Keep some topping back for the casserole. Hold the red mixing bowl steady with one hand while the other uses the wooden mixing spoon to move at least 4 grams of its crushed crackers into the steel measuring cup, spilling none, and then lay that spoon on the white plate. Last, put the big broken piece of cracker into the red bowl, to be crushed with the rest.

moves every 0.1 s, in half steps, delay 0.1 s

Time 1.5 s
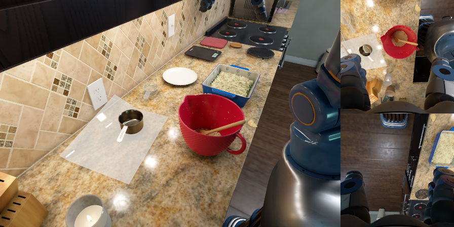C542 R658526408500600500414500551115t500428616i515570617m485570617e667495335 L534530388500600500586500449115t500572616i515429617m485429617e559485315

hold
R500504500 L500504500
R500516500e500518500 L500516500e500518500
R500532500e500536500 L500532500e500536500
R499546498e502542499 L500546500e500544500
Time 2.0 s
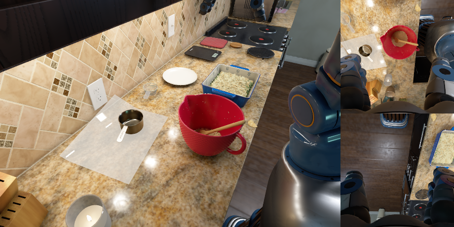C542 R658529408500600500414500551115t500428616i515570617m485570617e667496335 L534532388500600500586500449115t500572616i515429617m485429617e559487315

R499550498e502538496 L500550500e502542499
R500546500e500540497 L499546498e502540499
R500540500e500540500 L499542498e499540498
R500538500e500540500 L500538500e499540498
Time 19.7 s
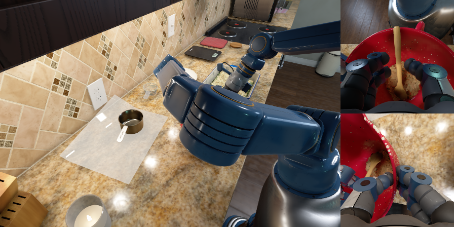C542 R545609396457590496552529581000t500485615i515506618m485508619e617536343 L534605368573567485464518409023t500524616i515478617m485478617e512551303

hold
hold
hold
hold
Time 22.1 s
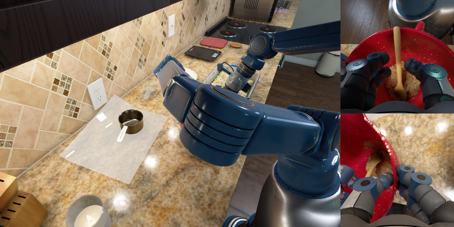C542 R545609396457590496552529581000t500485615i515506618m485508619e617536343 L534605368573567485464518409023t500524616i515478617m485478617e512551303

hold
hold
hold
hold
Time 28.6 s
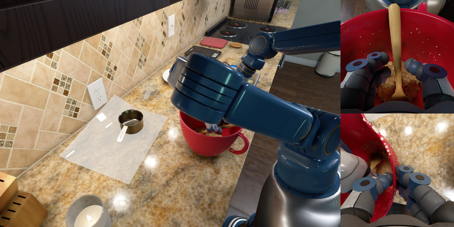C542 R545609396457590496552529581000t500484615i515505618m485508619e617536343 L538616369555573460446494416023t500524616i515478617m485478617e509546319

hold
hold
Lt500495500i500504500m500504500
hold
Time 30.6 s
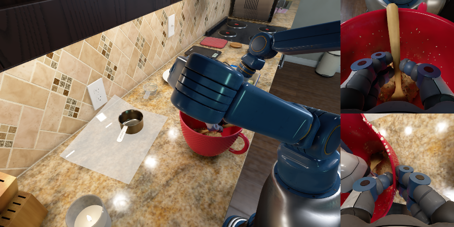C542 R545609396457590496552529581000t500484615i515505618m485508619e617536343 L538616369555573460446494416008t500515615i515484617m485484617e509546319

Lt500492496i500508496m500507496
Lt500489493i500511494m500510494
Rt500506497i500496498m500491495 L502492499502498499500
L506480498505492496500m500510494
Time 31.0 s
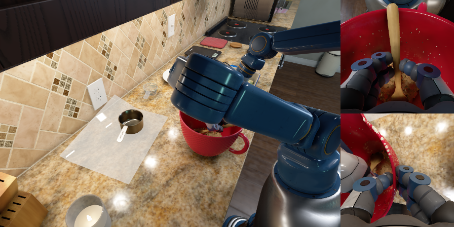C542 R545609396457590496552529581000t500484615i515505618m485508619e617536343 L538616369555573460446495416007t500514615i515485617m485485616e509546319

L511470494507486492500
L517466489507484487500t500495497i500504497m500504498
L523470487505484481500
L525480486503486478500t500498499i500502499m500501500
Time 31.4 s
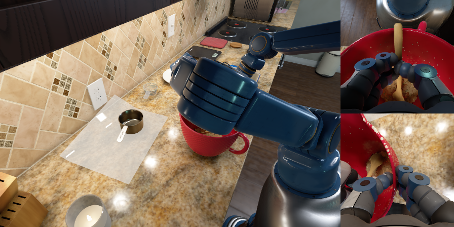C542 R545608396457590496552529581000t500484615i515505618m485507619e617536343 L541609367564571469455503411000t500506609i515492612m485492612e511545313

L520488487499488476500t500505506i500496506m500496506
L511492491496492482500i500497508m500498508
Lt500504505i500499506m500500506
Lt500502504i500504502m500504501
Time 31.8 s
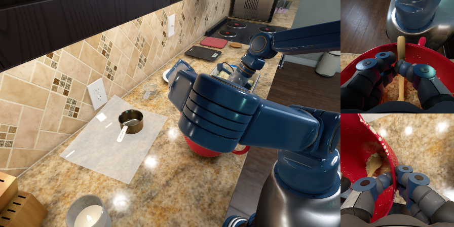C542 R545608396457590496552529581000t500484615i515504618m485508619e617535343 L544607365575560474462508408000t500507612i515489619m485488620e512548307

R500500500 L500500500500500500500t500501503i500506499m500506498
L500500500t500502501i500505498
Lt500496497i500509496m500508496
Lt500491493i500513493m500513493
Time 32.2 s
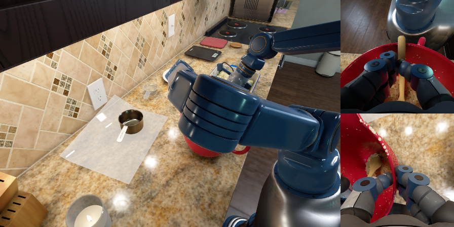C542 R544609396457590496552529581000t500484615i515504618m485508619e617535343 L544607365576560475463508408000t500506614i515493619m485493619e512548307

Lm500512493
hold
Lt500503503i499499501m501499501
Lt500502503
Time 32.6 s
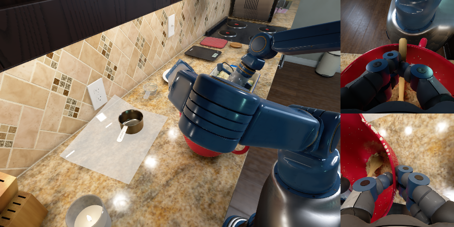C542 R545609396457590496552529581000t500484615i515504618m485508619e617536343 L544607365576560474462508408000t500504612i517497617m483497617e512548307

Lt500503503
Lt500503503i498498501m501499501
hold
hold
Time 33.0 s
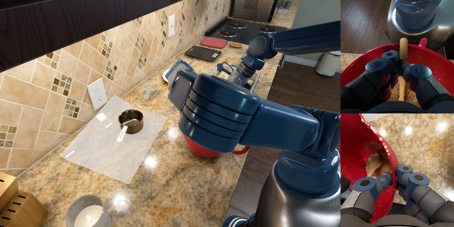C542 R545609396457590496552529581000t500484615i515504618m485508619e617535343 L544607366576560475462508408000t500504614i517495618m483494619e512548307

Lt500496497i498507496m501508496
Lm501507496
Lm501507496
Lt500505503i498498501m502498501
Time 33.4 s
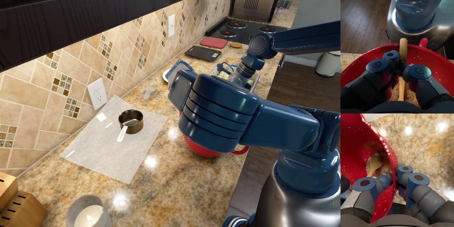C542 R545609396457590496552529581000t500484615i515504618m485507619e617535343 L544607365575560474462508408000t500503613i517497617m483496618e512548307

hold
Li499497501m502497501
Lt500504502
hold
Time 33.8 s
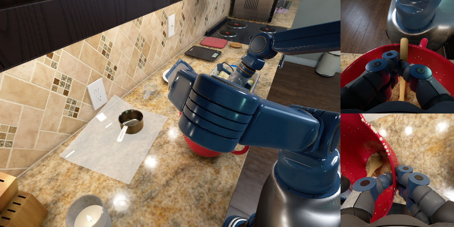C542 R545609395457590496552529581000t500484615i515504618m485507619e617535343 L544607366576560475462508408000t500504614i517495618m483495618e512548307

Lt500499499i499503498m501504498
Lt500501500i499501499m502501499
Rt500507496i500498498m499490495 Lt500503502i498498501m502499501
Lt500503502i498498501
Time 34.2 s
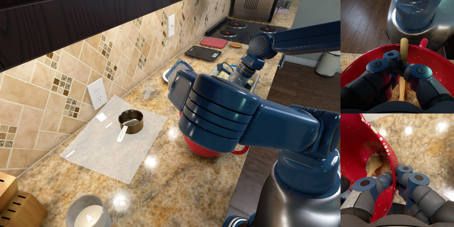C542 R545609396457590496552529581000t500484615i515504618m485507619e617535343 L544607365575560474462508408000t500505613i517497617m483496617e512548307

hold
Lt500503502i499498501
hold
Lm502498501
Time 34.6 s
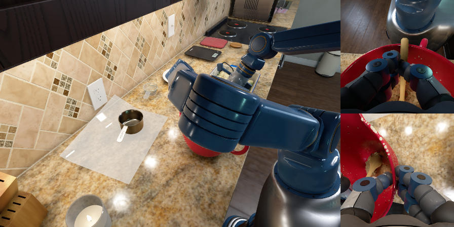C542 R545609395457590496552529581000t500483615i515505617m485507619e617535343 L544607365575560474462508408000t500505614i517496618m483496618e512548307

Li498498501
hold
hold
Rt500508496i499499500
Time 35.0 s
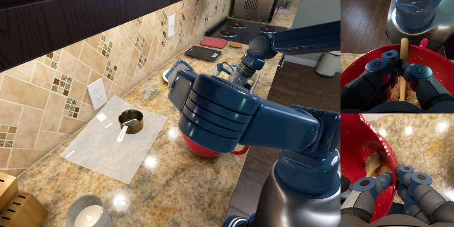C542 R545609395457590496552529581000t500483615i515504617m485507619e617535343 L544607365575560474462508408000t500505614i517495618m483495618e512548307

hold
hold
hold
hold
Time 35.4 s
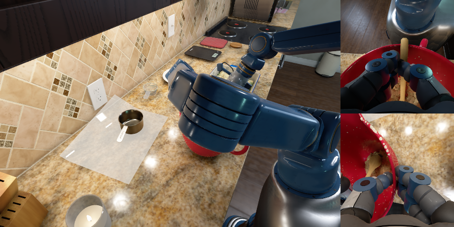C542 R545609395457590496552529581000t500484615i515505618m485507619e617535343 L544607365575560474462508408000t500505614i517495618m483495618e512548307

hold
hold
hold
hold
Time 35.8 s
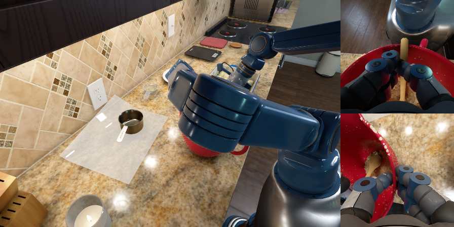C542 R545609395457590496552529581000t500484615i515505618m485507619e617535343 L544607365575560474462508408000t500505614i517495618m483495618e512548307

hold
hold
hold
hold
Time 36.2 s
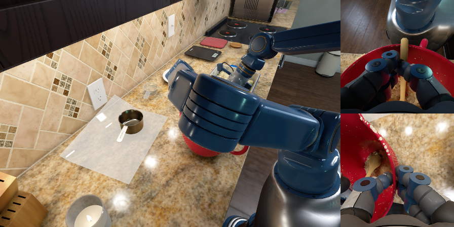C542 R545609395457590496552529581000t500484615i515505618m485507619e617535343 L544607365575560474462508408000t500505614i517495618m483495618e512548307

hold
hold
hold
hold
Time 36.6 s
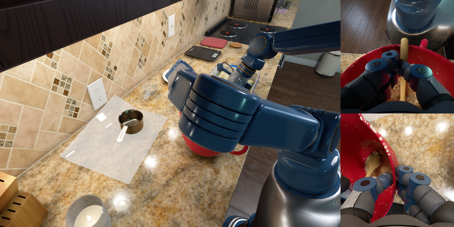C542 R545609395457590496552529581000t500484615i515505618m485507619e617535343 L544607365575560474462508408000t500505614i517495618m483495618e512548307

hold
hold
hold
hold
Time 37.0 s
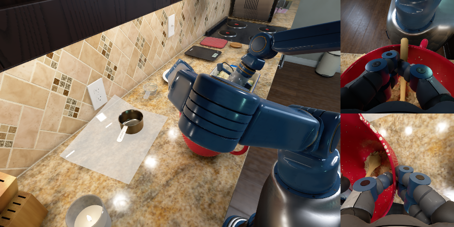C542 R545609395457590496552529581000t500484615i515505618m485507619e617535343 L544607365575560474462508408000t500505614i517495618m483495618e512548307

hold
Rt500508495i501499500m499490494
hold
hold
